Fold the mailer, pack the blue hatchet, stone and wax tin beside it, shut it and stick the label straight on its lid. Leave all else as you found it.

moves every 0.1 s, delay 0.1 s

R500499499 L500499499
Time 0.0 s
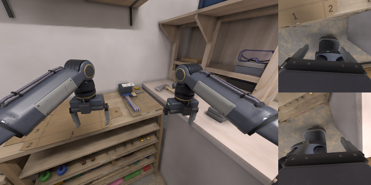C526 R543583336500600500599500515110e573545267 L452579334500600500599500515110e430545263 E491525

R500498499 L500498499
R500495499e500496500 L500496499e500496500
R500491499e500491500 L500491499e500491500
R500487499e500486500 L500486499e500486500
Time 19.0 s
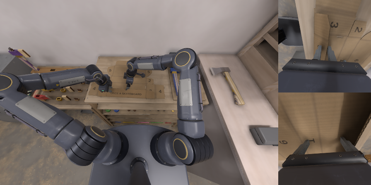C560 R477673368474596501498500400108e550578331 L448664349514598515500485599020e386573293 E501560

L500504477511498500500
L500506482511498500500e499491484
L501505485512498499500e497497487
L501504488510499499500
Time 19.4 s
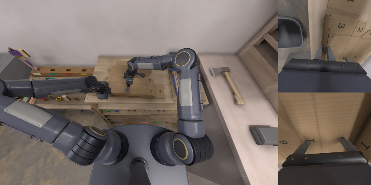C560 R477672368474596501498500400108e550578331 L447665340513594530498470595016e386566285 E501560

L501503490508499500484
L501502494505499500500
hold
hold
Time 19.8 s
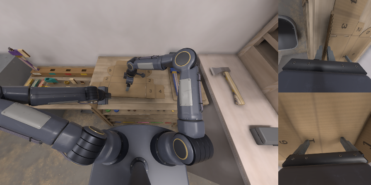C560 R477672368474596501498500400108e550578331 L448666336514590542496459591008e384568282 E501560

hold
hold
hold
hold
R508499498
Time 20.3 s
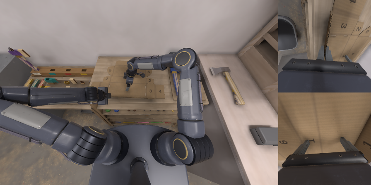C560 R477672368474596501498500400108e550578331 L448666337514590542497458591004e384568282 E501560

R516488501500500500500
R529473507500502501500
R538462509499504504500
R550466507497508508500e554487486 L501500498
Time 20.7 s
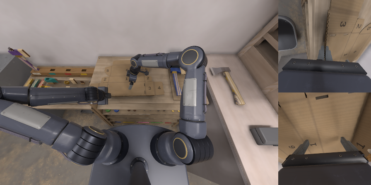C560 R485665369473596500497499400110e556574329 L448666336513590542496458591003e384567281 E501560

R557474504495512513500e565495482
R562479503493514516500e569501478 L501499499500500499500
R561482502493515517500e565505474 L501497499500500498500
R557487501492515518500e561513474 L500495499500500496500
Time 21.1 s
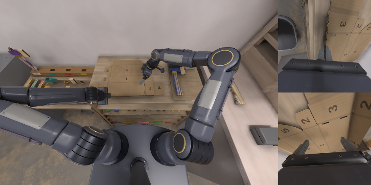C560 R508655372456590500481490402110e580570321 L447666336513590542496458591003e384567281 E501560

R552494501491515520500 L499493499500500495500
R541506501490514524500 L499492499500500495500
R526517501490513525500 L499492500500500495500
R510524501491510521500 L499494500500500496500
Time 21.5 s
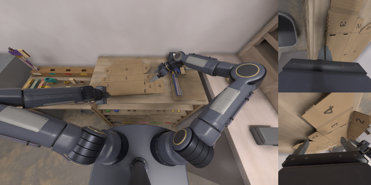C560 R527654373431572501467469411110e603579311 L447663336519589542494459591003e385564277 E501560

R496523501494506514500 L499496500500500497500
R482517500496503508500
R475510499498502504500e495516510
R469504498e490508512 L500499499501500499500
